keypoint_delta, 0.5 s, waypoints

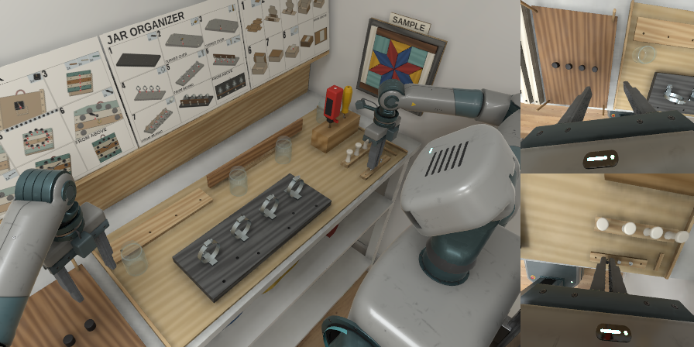R 368 838 947, -1 100 0, 72 0 70, 8. L -345 701 434, 0 100 0, 51 0 86, 77. Base. Camera 887, 0 68 73, 100 0 0

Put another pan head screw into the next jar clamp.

R371406447518500497506500486 L500501500 B500500500
